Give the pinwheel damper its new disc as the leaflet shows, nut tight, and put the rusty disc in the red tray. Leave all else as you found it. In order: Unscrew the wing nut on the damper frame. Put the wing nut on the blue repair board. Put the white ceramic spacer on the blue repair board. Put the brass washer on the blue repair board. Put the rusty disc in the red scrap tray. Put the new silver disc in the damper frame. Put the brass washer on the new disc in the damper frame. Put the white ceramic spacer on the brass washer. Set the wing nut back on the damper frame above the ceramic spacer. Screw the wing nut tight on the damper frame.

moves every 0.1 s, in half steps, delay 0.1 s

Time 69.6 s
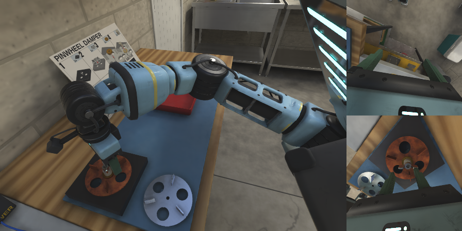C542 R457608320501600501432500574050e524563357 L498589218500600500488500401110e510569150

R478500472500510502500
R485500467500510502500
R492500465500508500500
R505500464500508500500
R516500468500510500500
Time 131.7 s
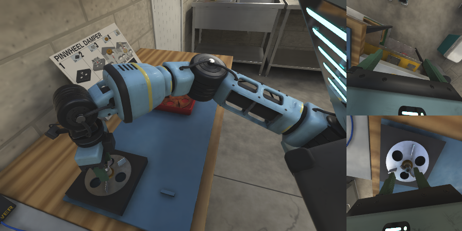C542 R456609318499600500486500599050e523561354 L498590218500600500488500401110e510569150

R521500473500488498500
R511502467500488498500
R499500465500488500500
R485500468500488500500
R475500479498488498500
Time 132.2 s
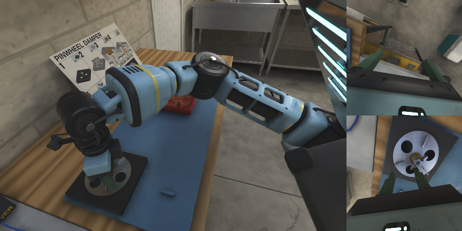C542 R460609311500600501476499597050e523560354 L498589218500600500488500401110e510569150

R471502488498488500500
R471502496498488500500
R470500504500490500500
R473500516500490500500
R479500525500488502500
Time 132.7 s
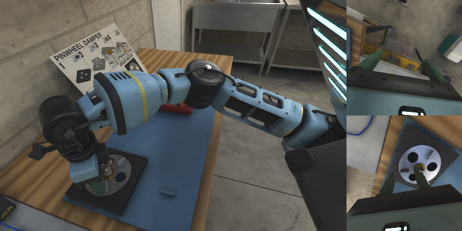C542 R453609309500600500466501594050e519562346 L498589218500600500488500401110e510569150

R489502533500488502500
R500502537500488502500
R513500534500488500500e517490533
R525500529500488500500e521490540
R531498520500490500500
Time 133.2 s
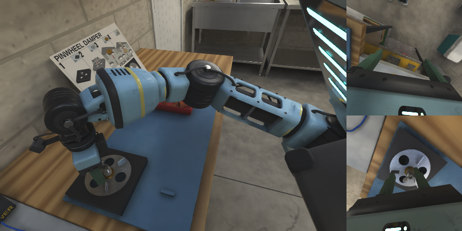C542 R451609316500600499455500589050e521562349 L498589218500600500488500401110e510569150

R535500513502490500500
R535500503502488500500
R534500495500488500500
R529500483500490500500
R525500474500490498500
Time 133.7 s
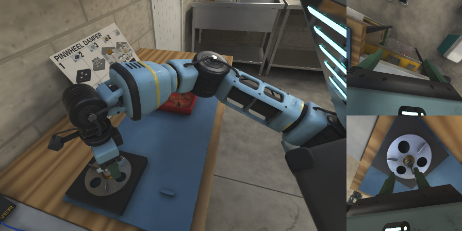C542 R460609318499600500446500584050e526561359 L498590218500600500488500401110e510569150

R513500466500488498500
R499498465500488498500
R485500470498488500500
R477500478498488500500
R472500486500488500500
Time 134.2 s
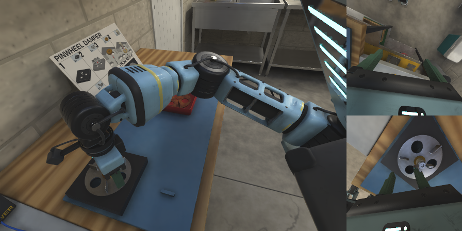C542 R462609312500600500438500578050e524561356 L498589218500600500488500401110e510569150

R470500492500488500500
R470502502500488500500
R470502513500488500500
R476500523500488500500
R485500534498488502500
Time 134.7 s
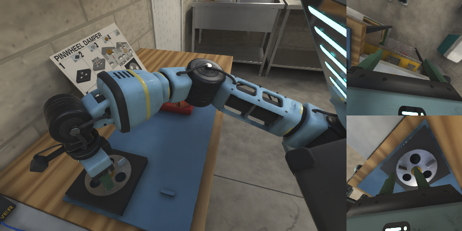C542 R455609311501600500430500571049e520562349 L498589218500600500488500401110e510569150

R500502537498490502500
R512502536500490500500
R521500530502488500500
R528500525502488500500
R532500518500490500500
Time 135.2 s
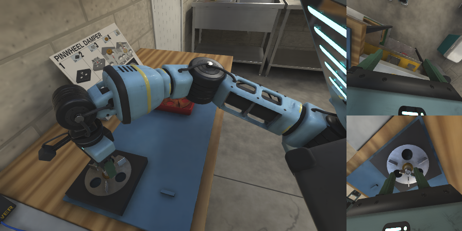C542 R455609319500600500422500563050e523563355 L498590218500600500488500401110e510569150

R535500511500490500500
R534498497500488500500
R532500485500488500500e514490515
R523500475500488498500
R512500469500488498500
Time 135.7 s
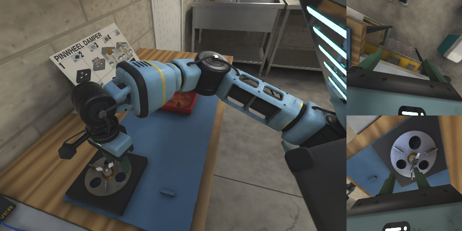C542 R463609320499600500416500554050e528562362 L498590218500600500488500401110e510569150

R497500468500488498500
R487500470500490500500
R480500476498488500500
R475500481498488500500
R471500490500488500500
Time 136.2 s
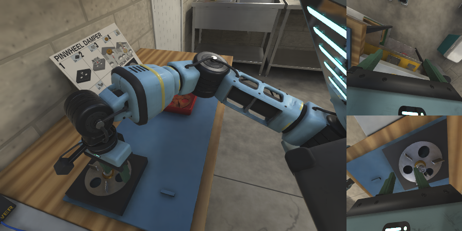C542 R463609313500600500411500545050e525562358 L498589218500600500488500401110e510569150

R469500499500488500500
R470500513500488500500
R473502526500490500500
R482502532500494502500
R495502536
